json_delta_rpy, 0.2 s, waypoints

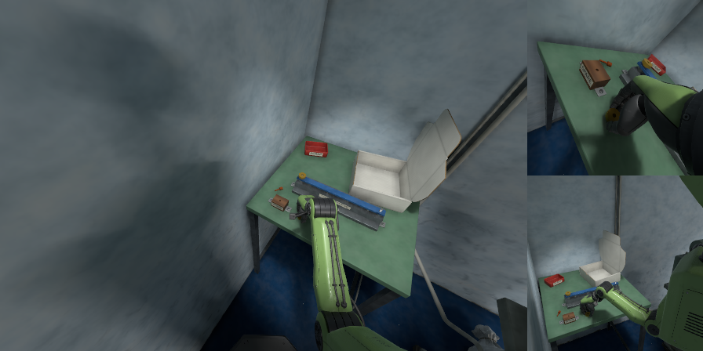R 563 -142 15, 0 0 -100, 100 4 0, 23, tips 14 27 124, 22 66 126, 4 65 125, -12 58 122. Base. Head 1 45. Camera 131 1 677, 70 1 -71, 2 -100 0

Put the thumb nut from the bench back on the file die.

{"arm": {"position": {"x": -0.5, "y": -0.1, "z": 5.9}, "grip": 0.08, "thumb": {"thumb_x": 1.9, "thumb_y": 19.1, "thumb_z": -5.4}, "index": {"index_x": -0.9, "index_y": -12.7, "index_z": -3.7}, "middle": {"middle_x": 0.1, "middle_y": -6.1, "middle_z": -2.1}, "ring": {"ring_x": 0.0, "ring_y": -0.1, "ring_z": 0.0}}}
